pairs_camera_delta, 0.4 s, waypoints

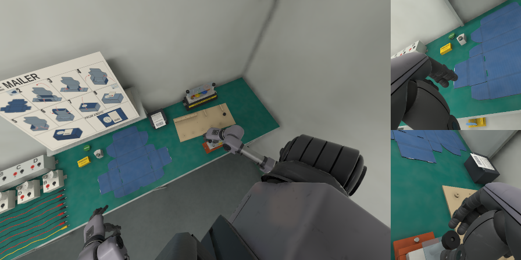R 97 70 852, -1 37 93, -94 -33 12, 31, tips 15 23 124, 23 70 125, 5 69 125, -11 41 62, -27 39 56. L -397 417 614, 0 36 93, 74 62 -24, 96, tips 15 12 123, 26 -105 124, 5 -106 125, -16 -106 122, -40 -102 103. Base. Camera 1729, 0 -36 -93

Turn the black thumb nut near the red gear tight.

R: position x=+0 y=+0 z=+0 rotation rx=+0.0 ry=+0.5 rz=-0.2 grip=-5 thumb thumb_x=+0 thumb_y=+4 thumb_z=+0 index index_x=+0 index_y=-3 index_z=+0 middle middle_x=+0 middle_y=-3 middle_z=+0 ring ring_x=+0 ring_y=-1 ring_z=+3 little little_x=+0 little_y=-1 little_z=+4 | L: position x=+0 y=+0 z=+0
